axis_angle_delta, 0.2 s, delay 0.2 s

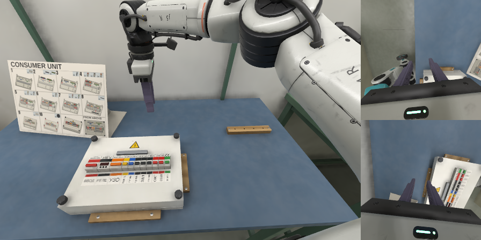R 587 -53 169, 0 0 -100, -97 23 0, 39. L 375 339 159, 0 0 -100, 99 -11 0, 55. Base. Camera 150 -25 473, 71 -23 -66, -30 -95 0

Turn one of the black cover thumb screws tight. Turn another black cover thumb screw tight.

right position: -1.3 -1.1 -0.9; rotation: 0.00 0.00 1.00 47.7
left position: 3.9 -3.4 -0.9; rotation: 0.00 0.00 1.00 41.8; gripper: 4.0
base: 0.0 0.0 0.0
